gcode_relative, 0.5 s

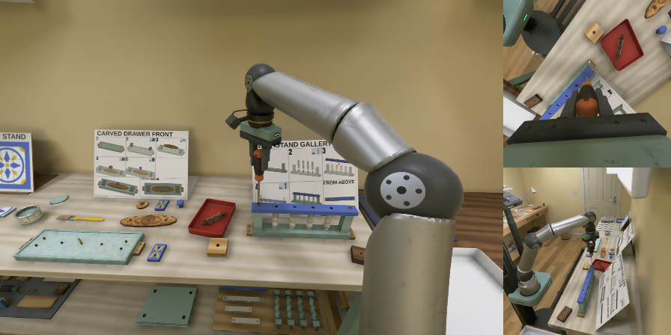R 534 151 288, 0 0 -100, 68 74 1, 31. Camera 22 153 584, 86 3 -52, 4 -100 0

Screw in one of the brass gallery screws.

G91 G1 X1.1 Y0.4 Z0.2 A-0.2 B0.1 C-64.3 S21.8
